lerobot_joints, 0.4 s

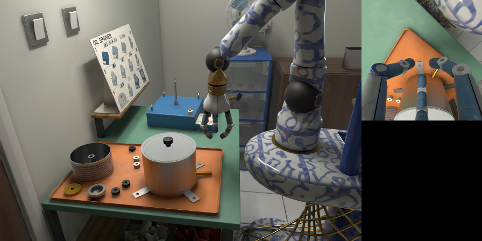R joints -48 -1 -39 139 -2 42 -88, 332 39 121, 0 -1 -100, -15 99 -1, 30, tips 0 -23 146, 20 12 146, -20 12 147. Torso joints 451. Base. Camera 280 899 594, 18 -88 -44, -98 -18 -4
{"j1.pos": -48.4, "j2.pos": -1.4, "j3.pos": -39.3, "j4.pos": 139.1, "j5.pos": -2.2, "j6.pos": 42.0, "j7.pos": -87.8, "grip.pos": 21, "thumb_x.pos": 0.0, "thumb_y.pos": -22.8, "thumb_z.pos": 146.2, "index_x.pos": 20.0, "index_y.pos": 11.9, "index_z.pos": 146.4, "middle_x.pos": -19.9, "middle_y.pos": 12.0, "middle_z.pos": 146.8, "t1.pos": 451.1, "forward.pos": 0.0, "left.pos": 0.0, "turn_left.pos": 0.0}

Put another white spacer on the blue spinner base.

{"j1.pos": -54.4, "j2.pos": 4.6, "j3.pos": -29.9, "j4.pos": 140.4, "j5.pos": 3.8, "j6.pos": 35.7, "j7.pos": -116.5, "grip.pos": 22, "thumb_x.pos": 0.0, "thumb_y.pos": -22.8, "thumb_z.pos": 146.2, "index_x.pos": 20.1, "index_y.pos": 12.0, "index_z.pos": 147.2, "middle_x.pos": -20.5, "middle_y.pos": 11.7, "middle_z.pos": 146.8, "t1.pos": 451.1, "forward.pos": 0.0, "left.pos": 0.1, "turn_left.pos": 0.0}
